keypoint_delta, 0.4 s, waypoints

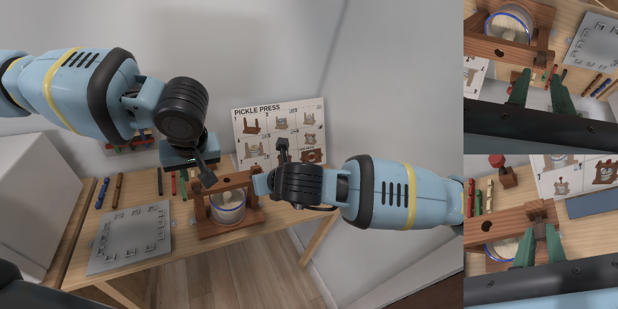R 86 402 369, -20 70 69, 96 0 27, 17. L -89 323 314, -9 95 29, -96 0 -27, 30. Base. Camera 592, 0 64 77, 100 0 0

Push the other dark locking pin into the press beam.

R498500510516500506483500496 L500500500 B500500500
